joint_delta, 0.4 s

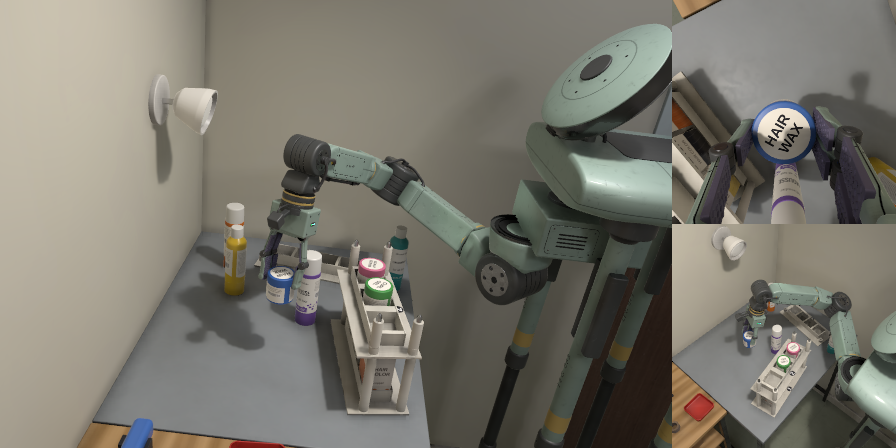R joints 51 100 -66 106 -72 98 -5, 694 61 189, 10 18 -98, 90 -43 1, 56. Torso joints 601. Base. Camera 615 1084 800, -1 -90 -43, -99 -4 11

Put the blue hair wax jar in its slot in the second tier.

R507545564589611498499498 B500500500
